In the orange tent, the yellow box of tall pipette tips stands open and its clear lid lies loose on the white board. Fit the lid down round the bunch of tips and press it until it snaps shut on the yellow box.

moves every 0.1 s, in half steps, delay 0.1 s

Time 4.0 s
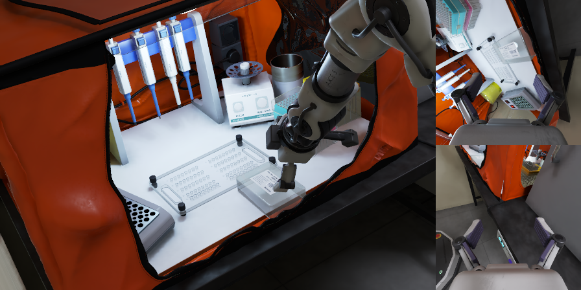C533 R633669534407537505497479598096e728593497 L507660473471577557492557419096e546559394

L502516516471550525500
L500516514471550525500
L500516514471552525500
L501516512471552525500
L501516512471552525500
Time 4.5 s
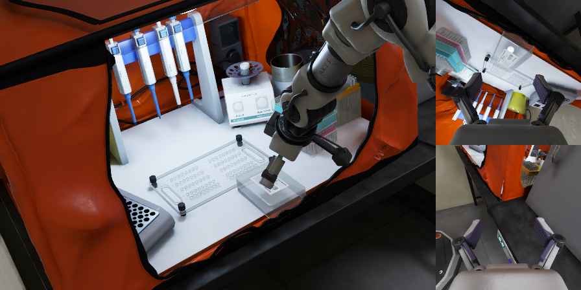C533 R633669534407537505497479598096e728593497 L508664478477585547440525424096e548562403

L500516510472550523500
L500512507477540519500
L500508503484528512500
L500504500492516506500
hold
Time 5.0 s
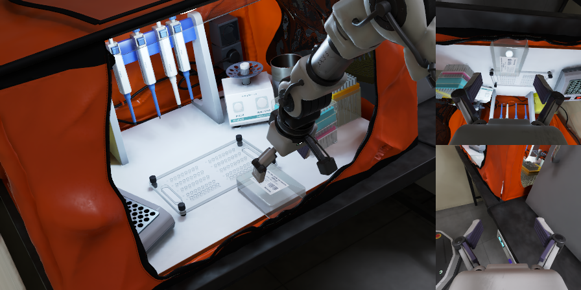C533 R633669534407537505497479598096e728593497 L508668480477590538415501447096e550565410

hold
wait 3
L498498494
hold
L499498496
hold
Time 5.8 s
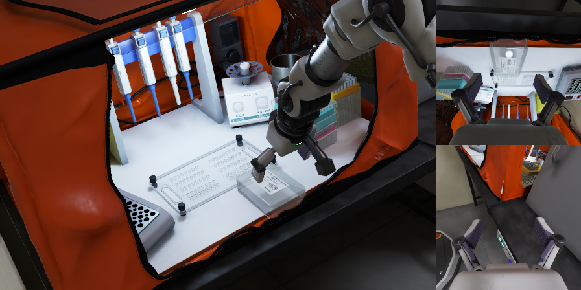C533 R633669534407537505497479598096e728593497 L508668480478590538415501448096e549565409

hold
L499502498
L496520505
L493540510
L490556514500500503500
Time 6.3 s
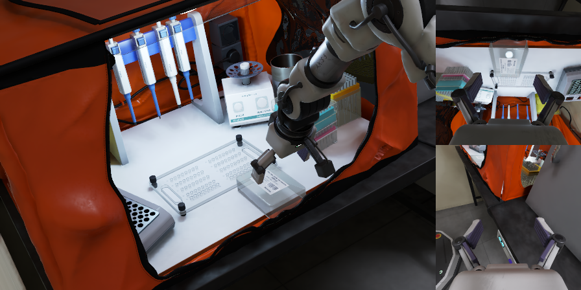C533 R633669534407537505497479598096e728593497 L507670481478590538415500448096e549566410

L490556514
L494548509
L498536504
L499528498
L499518498
